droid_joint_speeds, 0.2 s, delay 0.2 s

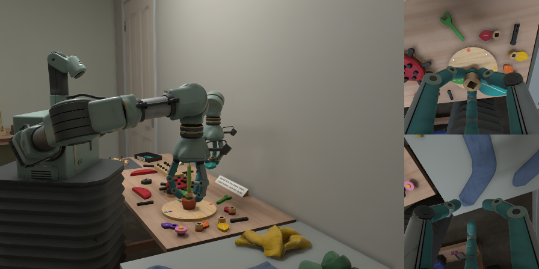R joints 115 46 -104 87 -112 118 -72, 528 -304 245, -1 0 -100, -31 -95 0, 43, tips 0 -30 147, 26 14 147, -25 15 146. L joints 105 38 -95 88 -117 116 -26, 543 228 203, -1 0 -100, 80 -60 0, 24, tips 0 20 146, 17 -10 146, -18 -9 146. Torso joints 313. Base. Camera 646 -1183 549, -10 98 -17, 99 10 1

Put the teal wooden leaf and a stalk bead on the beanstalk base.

[0.00, 0.00, 0.00, 0.00, 0.00, 0.00, 0.00, 0.70, 0.000, 0.000, 0.000, 0.000, 0.000, 0.000, 0.000, 0.000, 0.000, 0.14, 0.02, 0.00, 0.27, 0.12, 0.04, -0.43, 0.94, 0.000, 0.000, 0.000, 0.000, 0.000, 0.000, 0.000, 0.000, 0.000, 0.000, 0.000, 0.000, 0.00]
